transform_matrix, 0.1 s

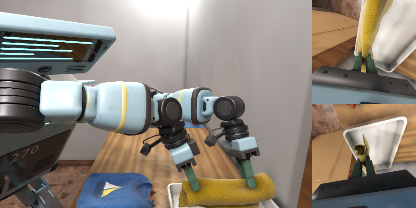R 655 41 132, 40 11 -91, -45 89 -9, 12. L 785 118 129, 34 -21 -91, -44 83 -35, 13. Base. Camera 761 -451 455, -40 89 -22, 91 41 2
right matrix: -0.800 -0.449 0.399 0.655 -0.443 0.889 0.113 0.041 -0.406 -0.086 -0.910 0.132; gripper: 0.012
left matrix: -0.832 -0.435 0.345 0.785 -0.520 0.828 -0.210 0.118 -0.194 -0.354 -0.915 0.129; gripper: 0.013
base: 0.000 0.000 0.000

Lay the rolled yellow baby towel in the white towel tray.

right matrix: -0.802 -0.444 0.400 0.655 -0.438 0.892 0.110 0.041 -0.406 -0.087 -0.910 0.128; gripper: 0.007
left matrix: -0.833 -0.430 0.349 0.787 -0.516 0.830 -0.211 0.119 -0.199 -0.356 -0.913 0.126; gripper: 0.008
